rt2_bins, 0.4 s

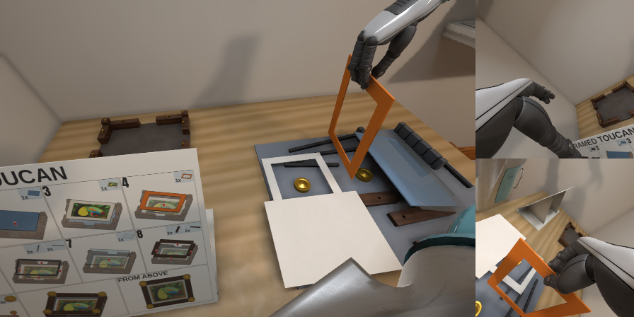R 391 -439 267, -3 -8 -100, 34 94 -9, 0, tips 17 40 124, 24 53 125, 9 51 125. L 387 190 483, 31 0 -95, -95 0 -31, 96, tips 15 12 123, 21 -106 124, 4 -106 125. Base. Head -28 49. Camera 180 -37 458, 58 -31 -75, -47 -88 0

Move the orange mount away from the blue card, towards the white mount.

0 128 129 119 129 130 139 255 128 128 128 128 128 128 128 128 128 128 128 128 128 128 128 0 128 128 128 128 128 128 128 128 128 128 128 128 128 128
